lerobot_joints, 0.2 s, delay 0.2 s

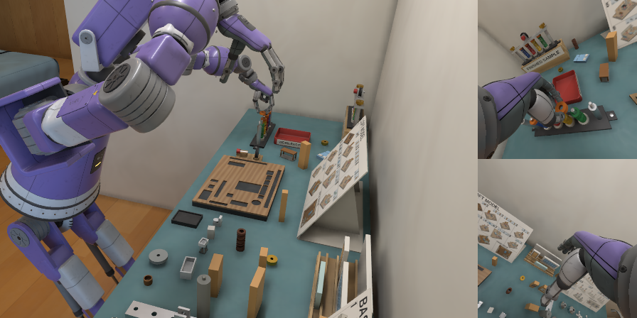R joints 139 20 -61 95 79 -115 69, 462 -26 1304, 0 0 -100, 100 0 0, 96, tips 15 -12 123, 21 106 124, 4 106 125, -13 107 122. L joints 134 91 -126 43 128 -48 -44, 352 756 940, 0 0 -100, -95 -30 0, 17, tips 15 -32 124, 23 -66 125, 6 -61 124, -10 -43 56. Torso joints 434. Base. Camera 639 -825 1552, -21 86 -47, 96 26 6
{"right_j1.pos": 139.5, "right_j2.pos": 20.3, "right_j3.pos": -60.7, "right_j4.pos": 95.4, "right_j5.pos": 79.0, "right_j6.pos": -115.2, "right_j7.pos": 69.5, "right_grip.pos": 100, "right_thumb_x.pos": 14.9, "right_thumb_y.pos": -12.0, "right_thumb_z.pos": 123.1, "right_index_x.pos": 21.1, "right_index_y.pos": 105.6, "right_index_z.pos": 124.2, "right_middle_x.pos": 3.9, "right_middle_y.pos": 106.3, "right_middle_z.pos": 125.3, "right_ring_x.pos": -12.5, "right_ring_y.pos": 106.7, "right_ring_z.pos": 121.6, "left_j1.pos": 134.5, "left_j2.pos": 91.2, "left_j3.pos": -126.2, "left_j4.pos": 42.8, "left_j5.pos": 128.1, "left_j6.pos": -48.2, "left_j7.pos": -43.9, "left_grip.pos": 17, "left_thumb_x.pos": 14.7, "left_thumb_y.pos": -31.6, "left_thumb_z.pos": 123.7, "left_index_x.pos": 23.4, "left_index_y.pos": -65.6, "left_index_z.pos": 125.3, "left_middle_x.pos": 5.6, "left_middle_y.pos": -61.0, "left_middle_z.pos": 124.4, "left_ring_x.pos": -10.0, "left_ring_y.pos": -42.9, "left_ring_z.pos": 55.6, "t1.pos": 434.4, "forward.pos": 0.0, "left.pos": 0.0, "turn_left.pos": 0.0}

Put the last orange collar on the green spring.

{"right_j1.pos": 139.5, "right_j2.pos": 20.4, "right_j3.pos": -60.7, "right_j4.pos": 95.4, "right_j5.pos": 79.0, "right_j6.pos": -115.2, "right_j7.pos": 69.5, "right_grip.pos": 100, "right_thumb_x.pos": 14.9, "right_thumb_y.pos": -12.0, "right_thumb_z.pos": 123.1, "right_index_x.pos": 21.1, "right_index_y.pos": 105.6, "right_index_z.pos": 124.3, "right_middle_x.pos": 3.9, "right_middle_y.pos": 106.3, "right_middle_z.pos": 125.3, "right_ring_x.pos": -12.6, "right_ring_y.pos": 106.7, "right_ring_z.pos": 121.6, "left_j1.pos": 134.6, "left_j2.pos": 91.9, "left_j3.pos": -125.7, "left_j4.pos": 44.4, "left_j5.pos": 126.7, "left_j6.pos": -47.7, "left_j7.pos": -42.7, "left_grip.pos": 1, "left_thumb_x.pos": 17.7, "left_thumb_y.pos": -50.6, "left_thumb_z.pos": 116.7, "left_index_x.pos": 21.4, "left_index_y.pos": -50.2, "left_index_z.pos": 120.1, "left_middle_x.pos": 6.6, "left_middle_y.pos": -57.0, "left_middle_z.pos": 122.4, "left_ring_x.pos": -9.9, "left_ring_y.pos": -42.4, "left_ring_z.pos": 56.1, "t1.pos": 434.4, "forward.pos": 0.0, "left.pos": -0.1, "turn_left.pos": 0.0}
